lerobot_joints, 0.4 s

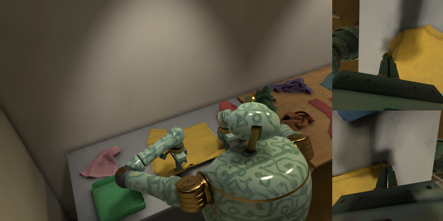R joints 64 35 -60 110 125 -140 29, 435 -159 37, -17 0 -99, -99 -1 17, 5. L joints 79 42 -72 125 129 -128 36, 391 157 91, -11 0 -99, 99 1 -11, 3. Torso joints 241. Base. Camera -352 481 1152, 72 -27 -64, -39 -92 -6
{"right_j1.pos": 63.7, "right_j2.pos": 34.7, "right_j3.pos": -59.6, "right_j4.pos": 109.6, "right_j5.pos": 125.1, "right_j6.pos": -140.0, "right_j7.pos": 28.6, "right_grip.pos": 5, "left_j1.pos": 79.3, "left_j2.pos": 42.0, "left_j3.pos": -72.2, "left_j4.pos": 124.7, "left_j5.pos": 128.9, "left_j6.pos": -128.0, "left_j7.pos": 36.4, "left_grip.pos": 3, "t1.pos": 240.6, "forward.pos": 0.0, "left.pos": 0.0, "turn_left.pos": 0.0}

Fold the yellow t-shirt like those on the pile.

{"right_j1.pos": 68.9, "right_j2.pos": 32.6, "right_j3.pos": -62.1, "right_j4.pos": 100.7, "right_j5.pos": 132.7, "right_j6.pos": -141.6, "right_j7.pos": 26.6, "right_grip.pos": 6, "left_j1.pos": 84.2, "left_j2.pos": 37.8, "left_j3.pos": -71.5, "left_j4.pos": 109.8, "left_j5.pos": 136.6, "left_j6.pos": -132.3, "left_j7.pos": 29.8, "left_grip.pos": 2, "t1.pos": 240.8, "forward.pos": 0.0, "left.pos": 0.0, "turn_left.pos": 0.0}
